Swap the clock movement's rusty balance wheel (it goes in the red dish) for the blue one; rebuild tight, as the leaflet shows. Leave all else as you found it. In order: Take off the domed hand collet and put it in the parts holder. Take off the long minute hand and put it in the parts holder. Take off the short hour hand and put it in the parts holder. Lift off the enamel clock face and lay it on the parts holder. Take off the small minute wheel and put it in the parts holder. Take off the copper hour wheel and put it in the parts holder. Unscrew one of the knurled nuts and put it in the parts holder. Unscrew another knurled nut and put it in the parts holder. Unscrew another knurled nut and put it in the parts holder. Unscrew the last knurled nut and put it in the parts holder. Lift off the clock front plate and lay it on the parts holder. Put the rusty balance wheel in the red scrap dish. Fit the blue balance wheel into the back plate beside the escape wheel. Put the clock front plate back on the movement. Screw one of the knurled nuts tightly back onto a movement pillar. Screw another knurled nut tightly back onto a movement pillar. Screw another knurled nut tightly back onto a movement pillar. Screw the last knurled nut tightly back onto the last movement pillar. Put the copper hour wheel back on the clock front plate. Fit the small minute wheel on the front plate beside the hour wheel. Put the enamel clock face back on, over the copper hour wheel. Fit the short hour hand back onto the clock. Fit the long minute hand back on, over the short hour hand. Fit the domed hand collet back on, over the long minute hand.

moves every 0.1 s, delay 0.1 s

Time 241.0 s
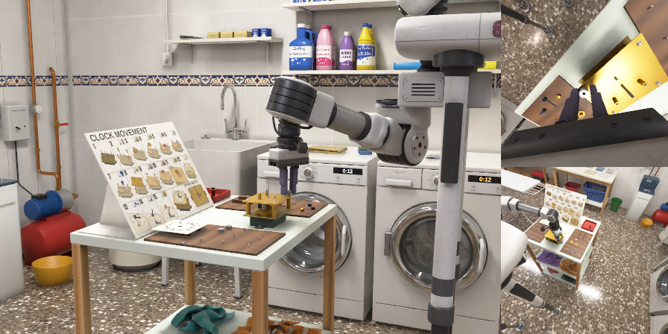C509 R529584647500600501433501426021e524514558

R500500500500438500500e498504501
R500500499500438500500
R500500500500438500500e499501502
R500500500499438500500e498501502
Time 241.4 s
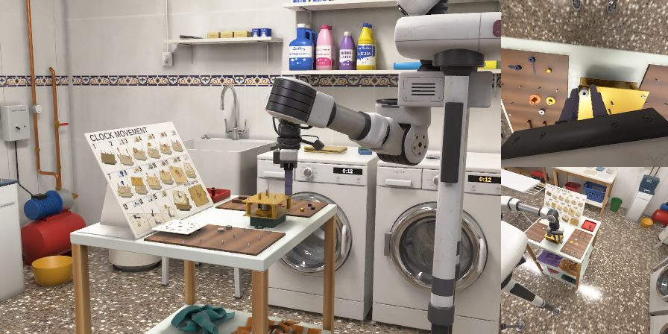C509 R529584647499600500514500401021e524513558

R500500500500438500500
R500500500500437500500
R500500500500441500479e501496501
R500500500500462500500e497509499
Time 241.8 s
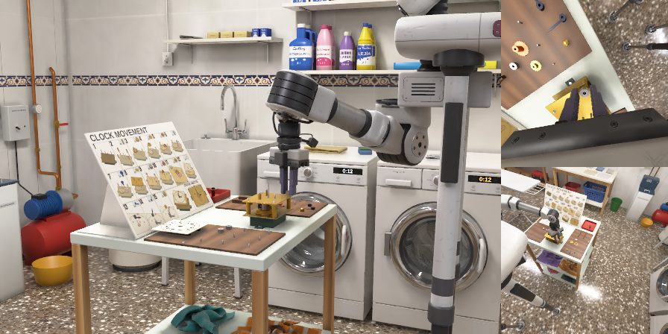C509 R529584647500600500585500447021e525510559

R500500500500485500500
hold
hold
hold
